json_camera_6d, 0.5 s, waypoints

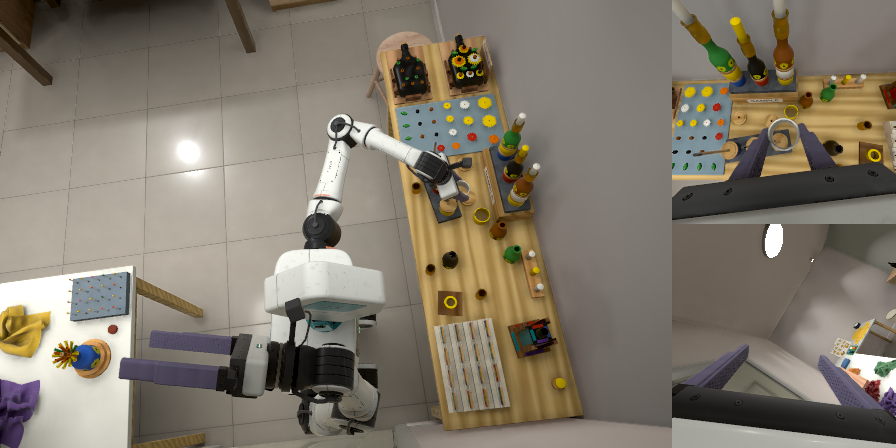R -260 176 682, -99 -13 -11, -10 -3 99, 128. L 382 -106 1530, 53 19 83, 23 91 -35, 54. Base. Camera 1694, -10 -33 -94
{"right": {"position": [-0.260, 0.176, 0.682], "rotation": [0.128, -0.992, -0.017, -0.102, -0.031, 0.994], "gripper": 0.128}, "left": {"position": [0.382, -0.106, 1.530], "rotation": [0.818, -0.376, -0.436, 0.228, 0.907, -0.354], "gripper": 0.054}, "base": [0.000, 0.000, 0.000]}

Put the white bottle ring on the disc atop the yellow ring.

{"right": {"position": [-0.260, 0.176, 0.682], "rotation": [0.128, -0.992, -0.017, -0.102, -0.031, 0.994], "gripper": 0.128}, "left": {"position": [0.367, -0.126, 1.547], "rotation": [0.819, -0.375, -0.434, 0.230, 0.908, -0.350], "gripper": 0.044}, "base": [0.000, 0.000, 0.000]}
